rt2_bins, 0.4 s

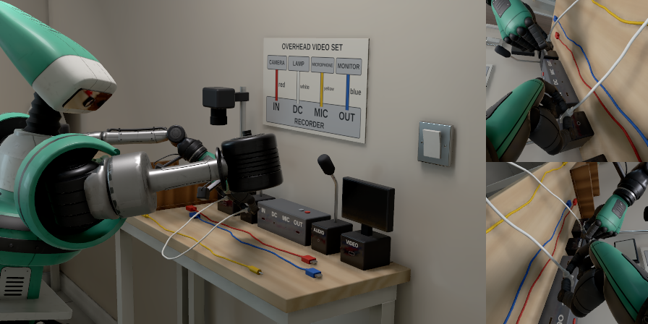R 579 34 939, 61 -3 -80, 7 100 1, 1, tips 17 35 106, 18 57 108, 7 45 63, -10 43 56, -22 42 51. L 627 208 930, 60 0 -80, 0 100 0, 1, tips 16 -35 107, 18 -58 108, 6 -45 63, -10 -43 56, -22 -42 51. Base. Camera -297 -1301 1351, 53 83 -18, 84 -54 0

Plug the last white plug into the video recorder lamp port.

0 160 150 124 129 126 141 255 128 128 128 128 128 128 128 128 128 128 128 128 128 128 128 128 128 128 128 128 128 254 128 128 128 128 128 128 128 128 128 128 128 128 128 128 128 128 128 128
